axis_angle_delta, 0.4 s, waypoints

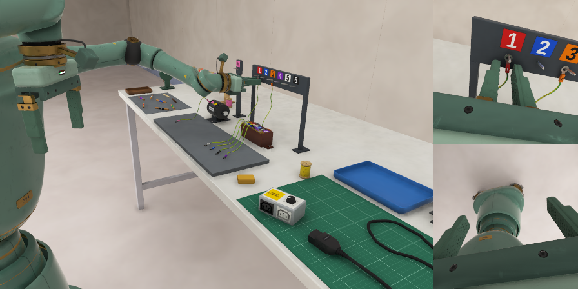R 386 -142 215, 0 0 -100, 0 -100 0, 110. L 738 541 176, 83 55 -6, 55 -83 -1, 17. Base. Camera 719 -647 416, -10 92 -38, 99 10 0

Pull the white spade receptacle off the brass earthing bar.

right position: 0.0 0.0 0.0
left position: -4.1 -8.0 -3.3; rotation: -0.56 0.83 0.00 22.3; gripper: 1.1
